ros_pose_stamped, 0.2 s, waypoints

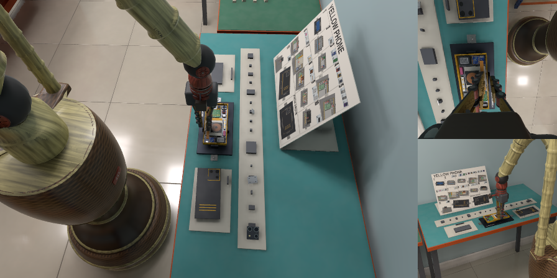R 470 205 54, 0 0 -100, -99 -13 0, 13. Base. Camera 612 -294 835, -13 49 -86, 98 19 -3
pose: {position: {x: 0.4703, y: 0.2053, z: 0.0537}, orientation: {x: 0.751, y: -0.660, z: 0.000, w: 0.001}}
gripper: {position: 0.0132}
base: {forward: 0.0000, left: 0.0000, turn_left: 0.000}

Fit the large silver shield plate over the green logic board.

pose: {position: {x: 0.4812, y: 0.1972, z: 0.0659}, orientation: {x: 0.754, y: -0.657, z: -0.005, w: -0.005}}
gripper: {position: 0.0392}
